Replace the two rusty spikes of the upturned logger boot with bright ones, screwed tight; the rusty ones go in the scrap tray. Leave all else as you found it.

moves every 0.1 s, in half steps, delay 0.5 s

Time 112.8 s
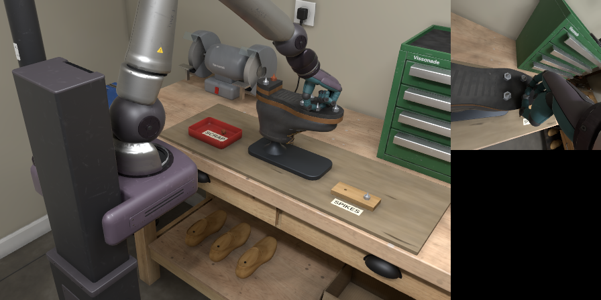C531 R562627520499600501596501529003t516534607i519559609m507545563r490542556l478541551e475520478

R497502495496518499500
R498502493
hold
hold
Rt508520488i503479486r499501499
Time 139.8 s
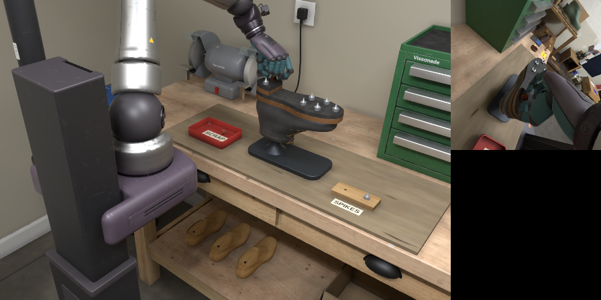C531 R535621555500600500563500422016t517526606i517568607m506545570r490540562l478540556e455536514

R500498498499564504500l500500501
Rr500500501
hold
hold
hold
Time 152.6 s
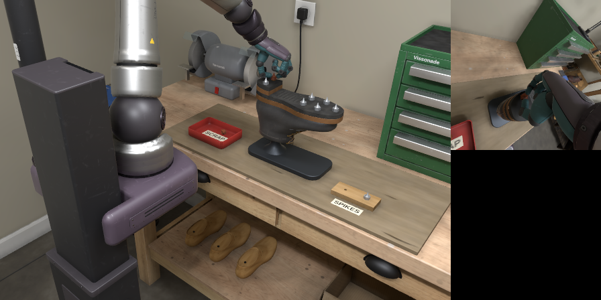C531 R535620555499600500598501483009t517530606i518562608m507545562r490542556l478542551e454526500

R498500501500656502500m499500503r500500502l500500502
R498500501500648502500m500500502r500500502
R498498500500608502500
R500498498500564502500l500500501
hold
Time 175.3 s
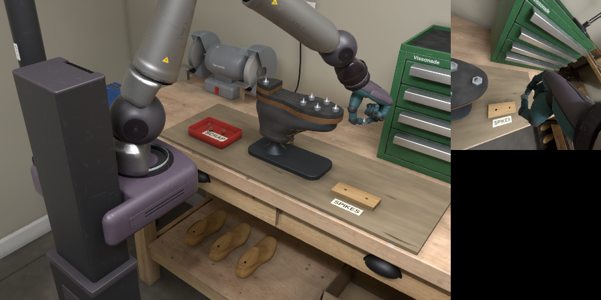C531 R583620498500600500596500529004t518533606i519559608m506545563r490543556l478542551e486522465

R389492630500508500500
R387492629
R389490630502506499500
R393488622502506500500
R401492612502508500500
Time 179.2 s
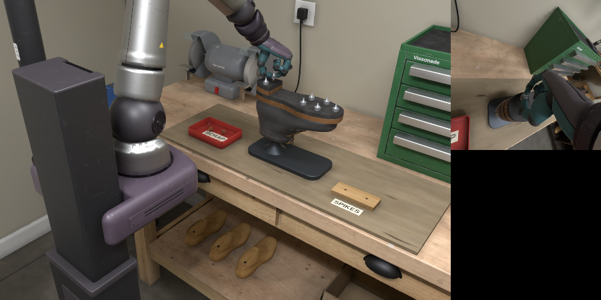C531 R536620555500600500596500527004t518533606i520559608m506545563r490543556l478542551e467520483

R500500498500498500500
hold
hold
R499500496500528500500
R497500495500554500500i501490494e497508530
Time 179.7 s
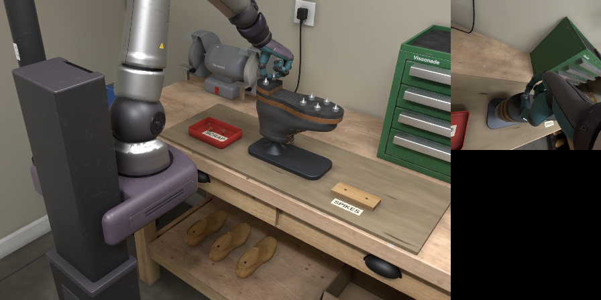C531 R536621555500600500593500538004t518533606i520559608m506545563r490543556l478542551e468520482

R497500495500578500500
R497500497500588500500
R497500497500602500500
R497500497500616500500
R496500499499626498500
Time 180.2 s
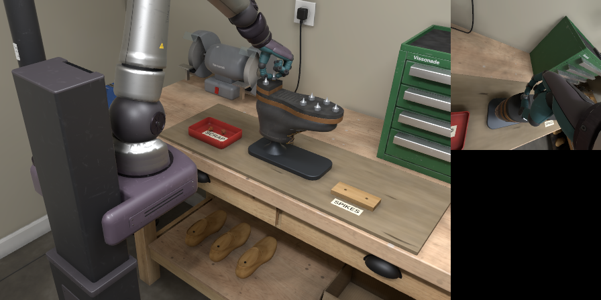C531 R536621555500600500597500524004t518533606i520559608m506545563r490543556l478542551e468520483

R496500499499632498500t502507498
R496500499498632500500
R498500501500632500500
R498500501500632500500
R498500501500632500500
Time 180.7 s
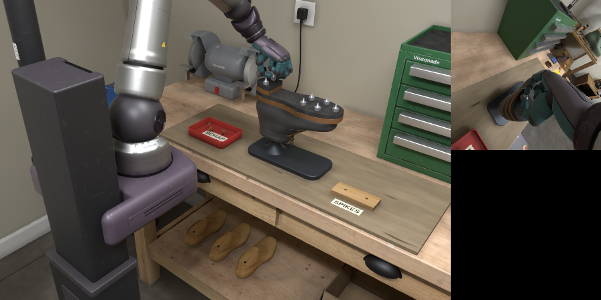C531 R535621555499600501592501461004t518533606i521558608m506545563r490543556l478542550e468525497

R500500502500634502500
R501500502500626502500
R502500500498594501500
hold
hold
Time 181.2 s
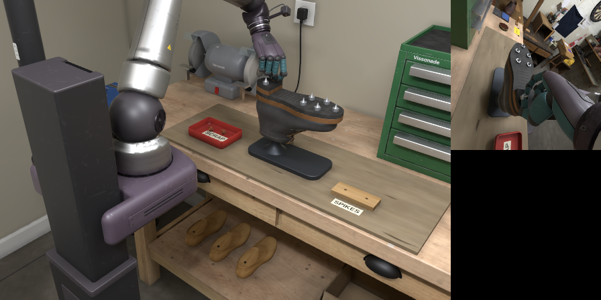C531 R534621555500600501528501404004t518533607i521558608m506545563r490543556l478542551e474538514

hold
hold
hold
Rt502506498i500492495
R503498497502494500500t501502499i500497498
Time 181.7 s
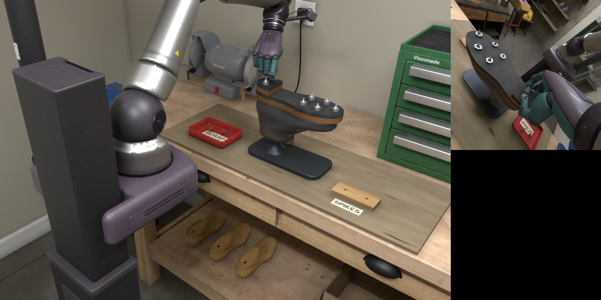C531 R534621556500600500471500404004t518533607i521558608m506545563r490543556l478542550e482547520

R503498495502462500500t500499500i500501500e486482488
R503498495502424500500t500496501i501503500
R502498492500392500500t500494501i500505500
R502496492500376500500t499491501i499509500m500499505r500498504l500498504
R501496494500370500500t499496499i498507500m500498507r500499503l500499503
R501496494500368500500t499500499i498504500m500498508r500498507l501498506
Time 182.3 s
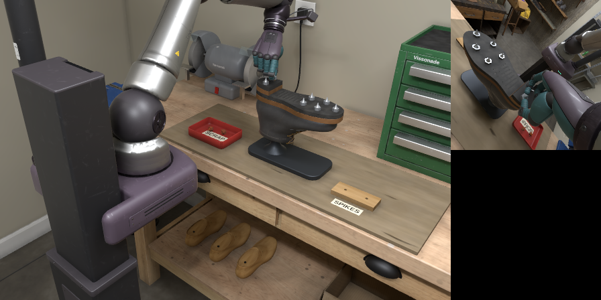C531 R534621556500600500472500404004t518533607i520559608m506545563r490543556l478542550e482547520

R503496495500368500500i498500500m500500506r500500504l501499503
R503496497500368500500m500501504r500500504l500500502
R503496497500368500500r500500502l500500502
R502498499500368498500r500500502
R503498497500368498500m500500501
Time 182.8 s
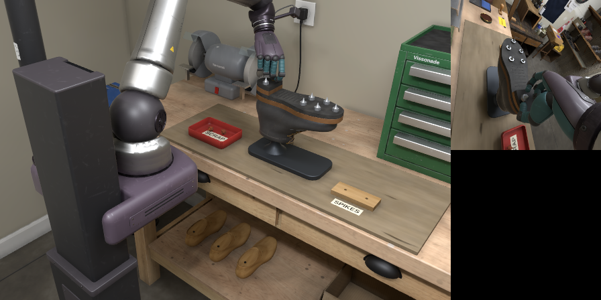C531 R535621555499600500542501409016t517524607i519568608m506543568r490542559l478540554e472535511

R500498498502374499500r500499501l501500502
R500496498502408499500r500499501
R500496498502446499500
R500496498r500500501
hold
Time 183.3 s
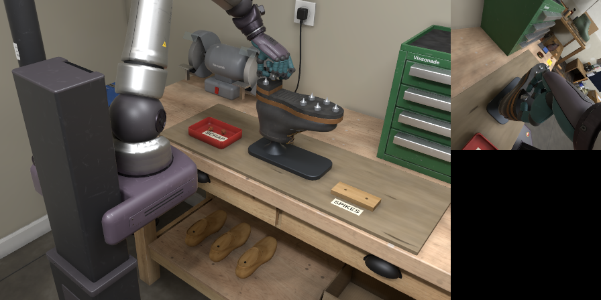C531 R535620555499600500597501475014t517526607i518567608m506544573r490541564l478539558e467523493

hold
hold
R501500496t500505500i500495500
R499502496
Ri500494500
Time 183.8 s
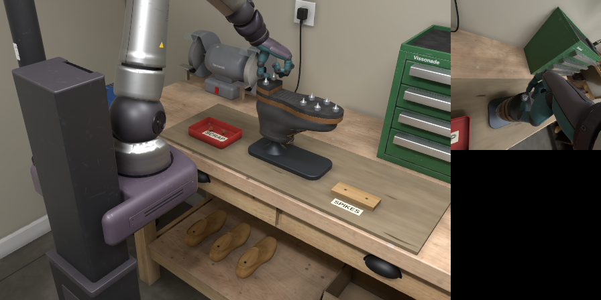C531 R536620555500600500597500525014t517526607i518567608m506544574r490540566l479539560e467520484

Ri501494500
Ri501494500
Rt500502500i500499500
Rt500503500i500500499
R499500498500508500500t501504500
R499500496500546500500t501501499i501496498e504510528
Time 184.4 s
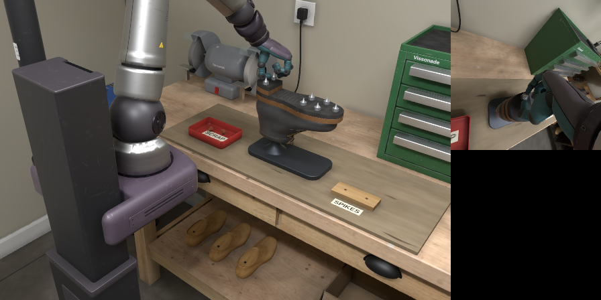C531 R535620555500600500597500525006t517531607i518561608m506543574r490540566l479539560e467520484

R499500498500592500500t501503497i501492496m500500497r500500498l500500498
R497498497500630500500t501506496i502489495r500500497
R494498499500648500500t501507496m500500497l501500497
R494498499499654498500i502492496m500500497r500500497
R494498501498654500500t501508496m500500497r500500497l501501498
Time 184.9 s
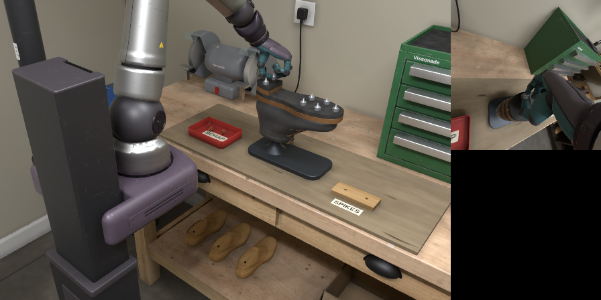C531 R535620555500600500598500520003t517534607i518560608m506544574r490540566l479539560e467521485

R495498503498654500500m500500497l500500498
R497498503500654500500m500500497r500500497l500500498
R499498504500656500500
R500498502500648500500m500500497r500501497l500501498
R502498500500608502500
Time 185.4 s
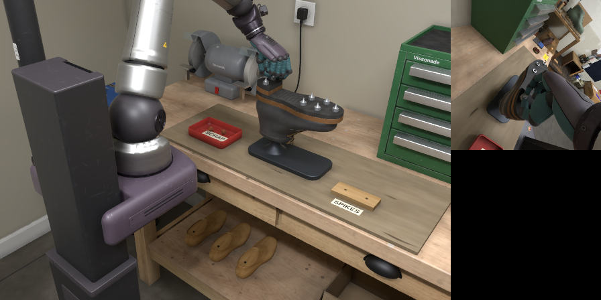C531 R535621555500600500567500425003t518533606i519559608m506544569r490540561l479540556e469530504

R502498499500562502500
Rm500501498r499501498l500501498
hold
hold
Rr500502499
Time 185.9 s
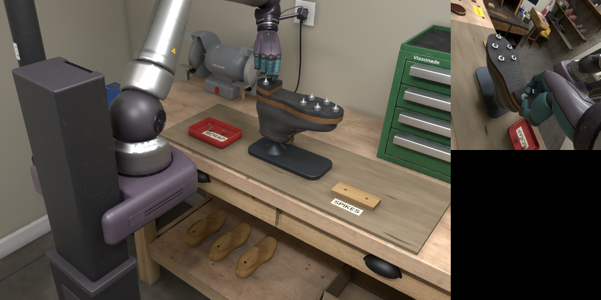C531 R534621556500600500480500402003t517533606i519559608m506544565r490541558l479541553e480545519

Rt501506497i501493497r500501499
Rt500502499i500498499r500499500
R503496497500494500500t500499500i500501500
R503496495502454500500t500496500i500503500e483478486
R502498492502410500500t500494500i500505500
R500498492502370500500t500492500i499509499m500499505r500499502l500499504
R500498492500354500500t500496500i498506499m500498507r500499506l500499503
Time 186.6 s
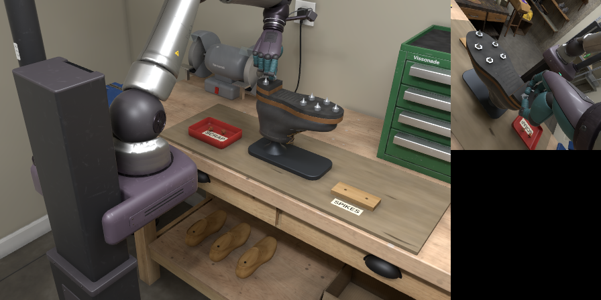C531 R534621556500600500473500404004t517533606i520559609m506545563r490542556l478542551e482547520

R501496494500346500500t500499500m500498507r500499505l501498506
R503498495500344500500m500500506l501499504
R503498497500342500500t500501500m500501504r500500502l500500503
R503498497500342498500m500501503r500500502l500500502
R502498499500342498500r500500502
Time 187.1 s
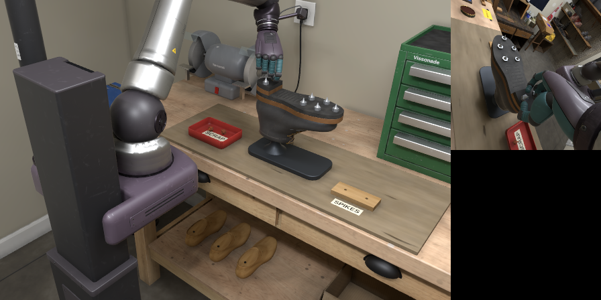C531 R535620555500600501528501404015t517525606i518567608m506543567r490540559l478541554e474538514

R500498498500350498500r500500502
R500498498500390498500r500500502l501500501
Rr500500502
R499498498502474499500
hold
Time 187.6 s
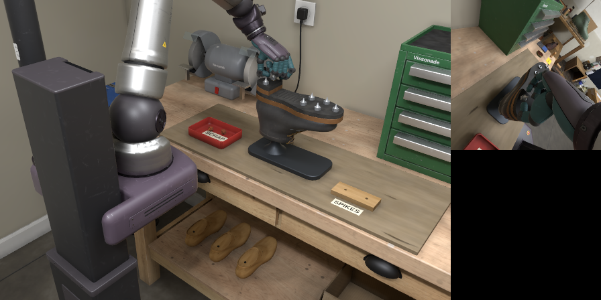C531 R535620555499600500597501476015t517526606i517568608m506543574r490540564l478539559e467524494

hold
R501498496
hold
Rt500505500i500495500
R500500498
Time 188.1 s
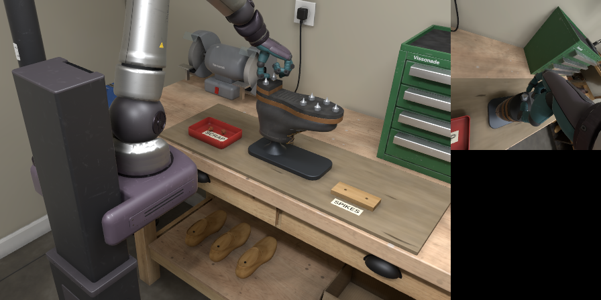C531 R535620555500600500597500524014t517526606i517568608m506543574r490540566l479539560e467521484

Ri500495500
R501502496i501495500
Rt500501500i500495500
Rt500502500i500495500
Rt500503500i500499500
Rt501500500
